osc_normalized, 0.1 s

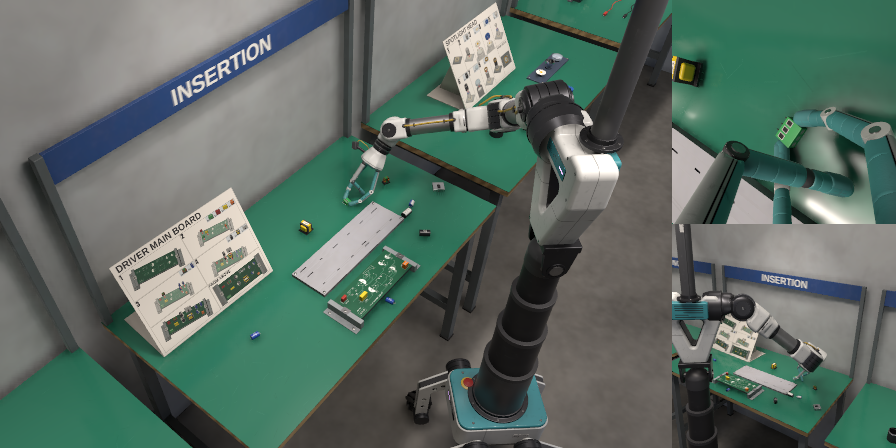R 474 -551 20, 55 33 -77, -66 -39 -64, 46, tips 0 53 154, 17 8 202, -16 7 202. Base. Camera 578 1031 1513, -3 -70 -71, -100 4 0

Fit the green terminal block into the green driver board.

[-0.003, 0.002, 0.059, -0.006, 0.001, 0.000, 0.64, 0.000, 0.000, 0.000, 0.000, 0.000, 0.000, 0.000, 0.000, 0.000, 0.000, 0.000, 0.000]
